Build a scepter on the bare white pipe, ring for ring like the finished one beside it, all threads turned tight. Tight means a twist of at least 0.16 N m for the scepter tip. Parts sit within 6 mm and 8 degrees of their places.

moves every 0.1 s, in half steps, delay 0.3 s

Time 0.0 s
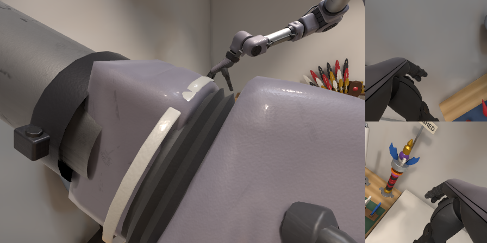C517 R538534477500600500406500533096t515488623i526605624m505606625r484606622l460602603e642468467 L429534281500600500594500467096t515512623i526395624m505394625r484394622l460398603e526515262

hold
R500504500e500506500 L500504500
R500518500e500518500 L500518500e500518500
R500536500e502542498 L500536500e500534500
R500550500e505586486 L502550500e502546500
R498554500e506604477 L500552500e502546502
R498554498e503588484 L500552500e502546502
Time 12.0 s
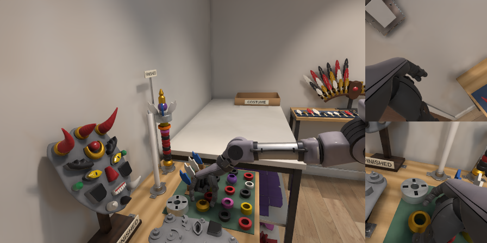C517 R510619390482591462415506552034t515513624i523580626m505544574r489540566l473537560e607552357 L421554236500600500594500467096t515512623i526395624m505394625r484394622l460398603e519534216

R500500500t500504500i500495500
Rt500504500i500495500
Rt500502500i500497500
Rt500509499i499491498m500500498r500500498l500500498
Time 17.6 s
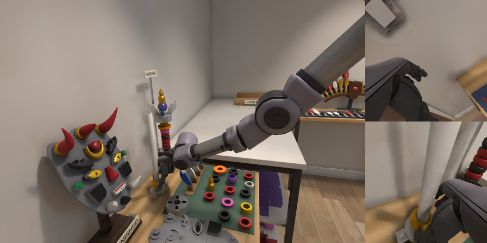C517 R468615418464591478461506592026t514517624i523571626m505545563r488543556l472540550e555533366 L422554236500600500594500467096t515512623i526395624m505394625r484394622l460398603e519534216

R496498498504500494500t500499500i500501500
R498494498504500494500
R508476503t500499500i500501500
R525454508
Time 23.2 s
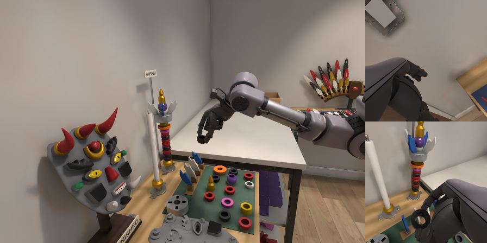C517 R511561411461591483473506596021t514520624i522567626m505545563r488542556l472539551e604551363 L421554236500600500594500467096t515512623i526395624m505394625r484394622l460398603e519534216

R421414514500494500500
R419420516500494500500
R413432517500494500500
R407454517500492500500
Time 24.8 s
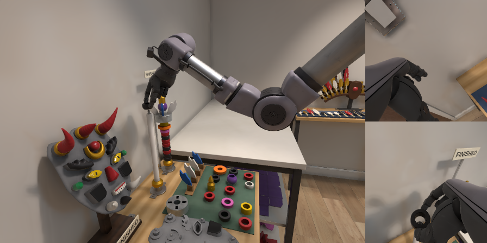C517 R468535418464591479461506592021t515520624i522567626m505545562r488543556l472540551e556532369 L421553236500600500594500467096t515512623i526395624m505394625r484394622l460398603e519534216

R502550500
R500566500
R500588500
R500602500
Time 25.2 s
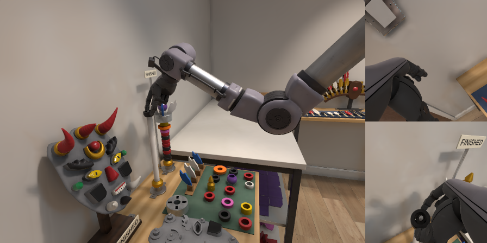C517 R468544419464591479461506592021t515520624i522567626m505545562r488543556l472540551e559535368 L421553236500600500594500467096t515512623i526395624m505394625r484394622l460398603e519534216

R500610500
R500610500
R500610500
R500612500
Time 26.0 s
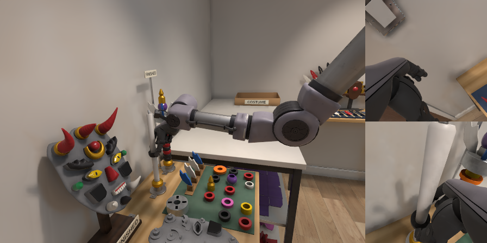C517 R468584419464591478461506592021t515520624i522567626m505545562r488543556l472540551e566540364 L421554236500600500594500467096t515512623i526395624m505394625r484394622l460398603e519534216

R500568500
R500548498
R500524500
hold
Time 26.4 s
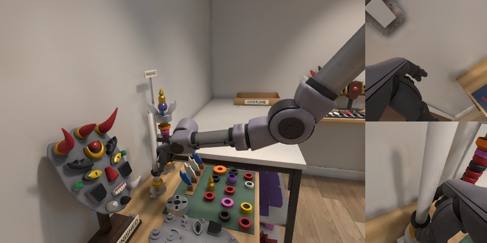C517 R468605418464591478461506592021t515520624i522567626m505545562r488543556l472540551e562538364 L421554236500600500594500467096t515512623i526395624m505394625r484394622l460398603e519534216

hold
hold
hold
hold
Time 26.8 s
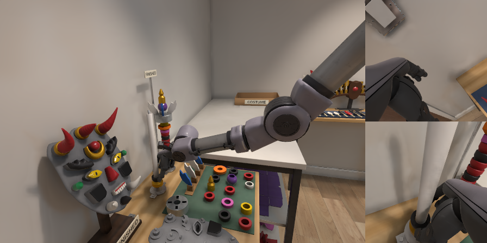C517 R468608419463591479461506592021t515520624i522567626m505545562r488543556l472540551e561537364 L421554236500600500594500467096t515512623i526395624m505394625r484394622l460398603e519534216

Rt504517497
R500500498500500498500t502508499i499492498
R498500498502500494500t499500500i500500501
R498500498504500494500t499500500i500501500
R502496500504500494500t500499500
R518482505i500501499
R537462507502496498500t500499500i500501500
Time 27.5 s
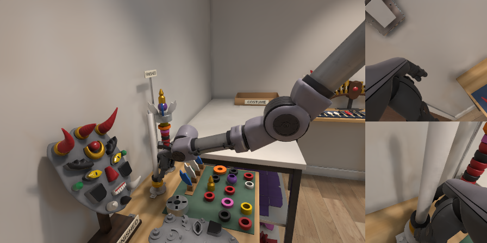C517 R468608419465591479461506592023t515519624i522568626m505545562r488543556l472540551e560537364 L421554236500600500594500467096t515512623i526395624m505394625r484394622l460398603e519534216

R562446501500486500500t500495500i500505500m500500501r500500501l500500501
R583440485498476500500t500492500i501510500m500499505r500498505l500499504
R595450464498468502500t500491500i501512500m500498507r500499505
R596468444498460502500t500495500i501508500m500498507r500499505l500499505
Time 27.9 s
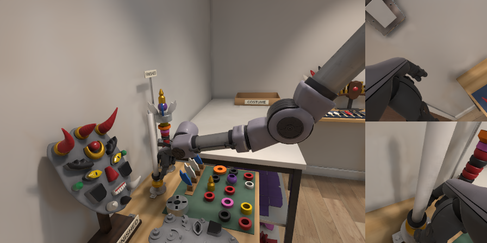C517 R473603419468593480460506591025t515518624i523570626m505545562r488543556l472540551e569542364 L421553236500600500594500467096t515512623i526395624m505394625r484394622l460398603e519534216

R593486430498454500500m500500506r500499505l500499504
R592498426498450500500t500501500m500500505l500499504
R591516429496450502500r500499503l500499503
R589530429496452502500
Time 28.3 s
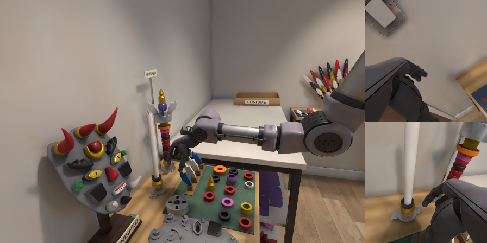C517 R489595413471592474443506582038t515509624i524582626m505543569r488542561l473539555e588549363 L421554236500600500594500467096t515512623i526395624m505394625r484394622l460398603e519534216

R585540431496452500500
R583550431496452500500r500500501
R577558438496454500500
R568562442496458500500
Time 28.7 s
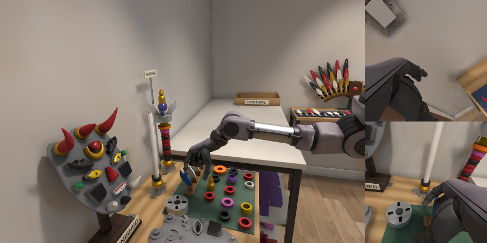C517 R510598396482592464417506555038t515510624i524582626m505543574r489540565l473538559e614550363 L421554236500600500594500467096t515512623i526395624m505394625r484394622l460398603e519534216

R545560456496470500500
R522552472498482500500
R505532488498490500500
hold
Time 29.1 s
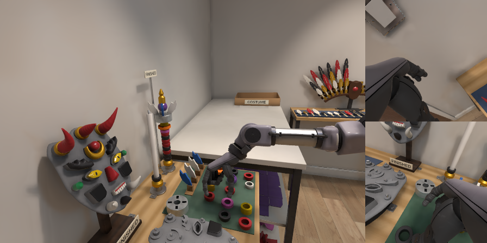C517 R526609383494591459404506527038t515510624i524582626m505543574r489540566l473538559e624549362 L421554236500600500594500467096t515512623i526395624m505394625r484394622l460398603e519534216

hold
hold
R497512492i500499500
R493522485t500504500i499495500
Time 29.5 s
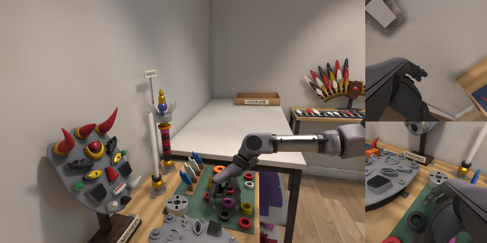C517 R527615380497591458402506521038t515510624i524582626m505543574r489540566l473538559e623549361 L421553236500600500594500467096t515512623i526395624m505394625r484394622l460398603e519534216

R493526483
R495520490i499495500
R498512498t500503500i499495500
Rt500503500i499494500
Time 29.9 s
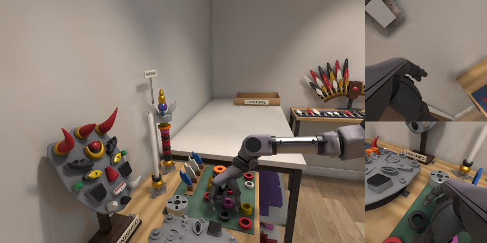C517 R527618379497590458402507521035t515512624i523580626m505543574r489540566l473538559e621550359 L421554236500600500594500467096t515512623i526395624m505394625r484394622l460398603e519534216

Rt500503500i499494500
Rt500504500i499494500
Rt500504500i499494500
Rt500505500i499494500
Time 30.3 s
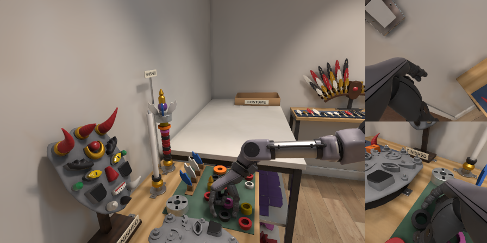C517 R526620378497591458402507521028t515515624i523574626m505543574r489540566l473538559e620551358 L421554236500600500594500467096t515512623i526395624m505394625r484394622l460398603e519534216

Rt500501500i500497500
Rt501507499i500492498m500500499r500500499l500500499
R500496500t501514497i499486495m500500497r500500497l500500497
R500474500500504500500t502519496i499483494
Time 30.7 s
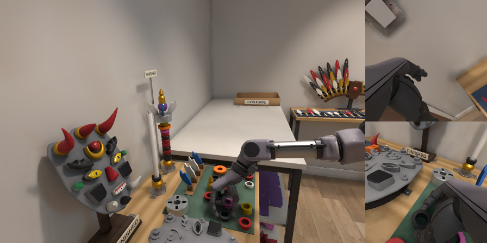C517 R526620378497591458402507521022t515518625i522568626m505543574r489540566l473538559e620551358 L421554236500600500594500467096t515512623i526395624m505394625r484394622l460398603e519534216

R496448504500508500500m500500497r500500497
R487420511500514500500t503519496i499482494m500500497r500500497l500500498
R474404520500518500500m500500497l500500498
R460400527500522500500m500500497r500500497l500500498
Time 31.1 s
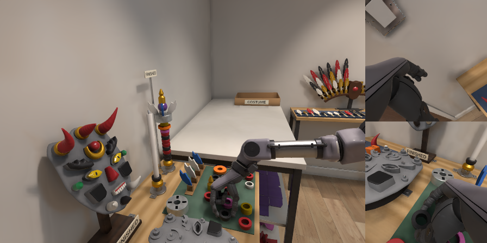C517 R526616378496591458403506523020t514520624i522566626m505543571r489540564l473538557e622550358 L421553236500600500594500467096t515512623i526395624m505394625r484394622l460398603e519534216

R451404534500526500500m500500497l500501498
R447404536500528500500m500500497r500501497l500501498
R447406538500528500500
R445404538500528500500m500500497r500501498l500501498
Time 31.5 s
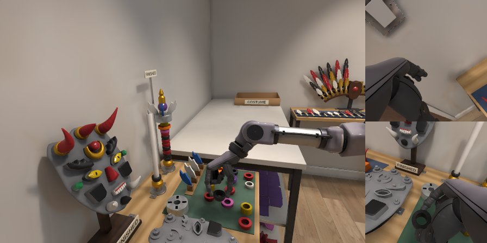C517 R520597382490591459407506536020t514520624i522566626m505543568r489540560l473538554e620550361 L421554236500600500594500467096t515512623i526395624m505394625r484394622l460398603e519534216

R445406538500528500500
R445404538500528500500t504519496m500501498r500501498
R447404538500530500500
R447408536500528500500
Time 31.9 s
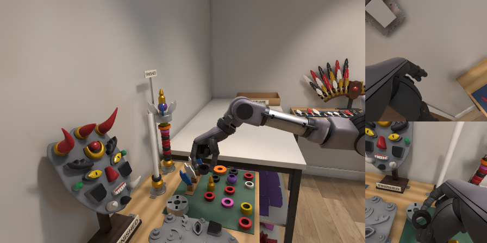C517 R508578390482591462416506554020t514520624i522566626m505544564r488541557l473539552e609550364 L421554236500600500594500467096t515512623i526395624m505394625r484394622l460398603e519534216

R447406536500528500500
R445406536500528500500
R445404538502528500500
R441410541502528500500
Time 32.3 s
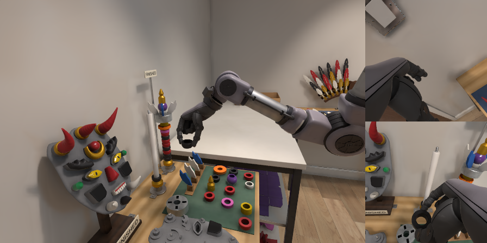C517 R497559398475590466429507570021t514520624i522566626m505544563r488542556l472539551e591549367 L421554236500600500594500467096t515512623i526395624m505394625r484394622l460398603e519534216

R437420543500530500500
R426442550500530500500
R422468552500526500500
R434492547502520500500
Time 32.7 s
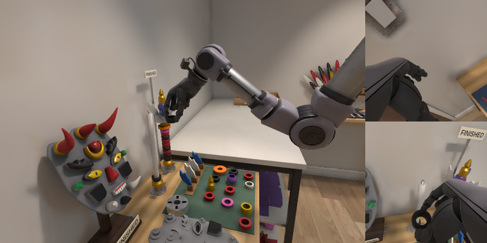C517 R485539407468590472445506583021t514520624i522566626m505544563r488542556l472539551e570541368 L421554236500600500594500467096t515512623i526395624m505394625r484394622l460398603e519534216

R449504536502516500500
R474510520
R491506507
hold
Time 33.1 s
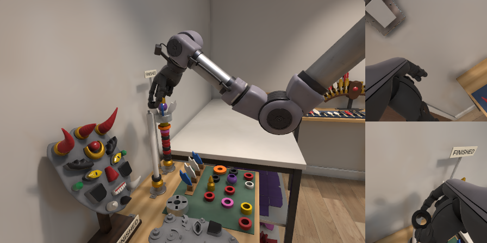C517 R470533417464591477459507591021t514520624i522566626m505544563r488542556l472539551e556532370 L421553236500600500594500467096t515512623i526395624m505394625r484394622l460398603e519534216

hold
hold
hold
R498518500
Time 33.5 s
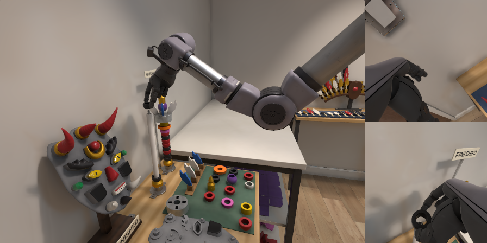C517 R468534419464591478461507592021t514520624i522566626m505544563r488542556l472539551e555532370 L421554236500600500594500467096t515512623i526395624m505394625r484394622l460398603e519534216

R496532498
R498540498
R498536500
R500546500
R500556500
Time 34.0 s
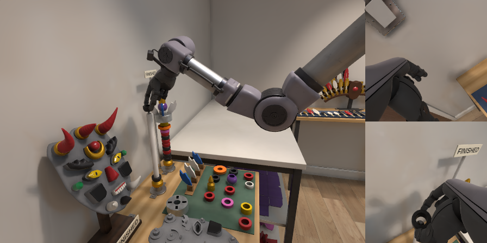C517 R468538418464591478461506592021t514520624i522566626m505544563r488542556l472539551e557533369 L421554236500600500594500467096t515512623i526395624m505394625r484394622l460398603e519534216

R500578498
R500596500
R500606500t505519496m500501500r500501500l500501499
R500606500
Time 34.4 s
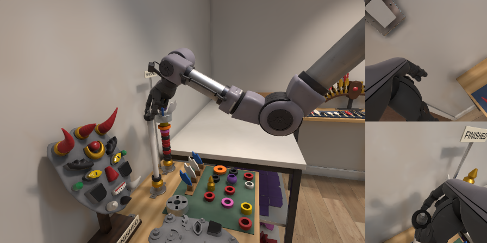C517 R468548418464591478461507592021t514520624i522566626m505544563r488542556l472539551e560536367 L421553236500600500594500467096t515512623i526395624m505394625r484394622l460398603e519534216

R500608500
R500606498
R500608498
R500604498
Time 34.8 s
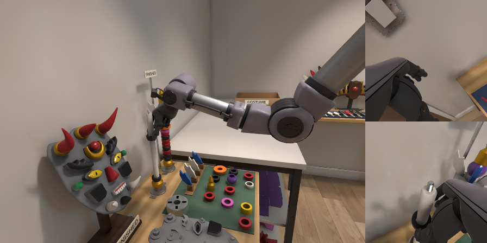C517 R468570418464591478461507592021t515520624i522566626m505545563r488543556l472540551e564540365 L421554236500600500594500467096t515512623i526395624m505394625r484394622l460398603e519534216

R500598500
R498584500
R498564500
R500542498
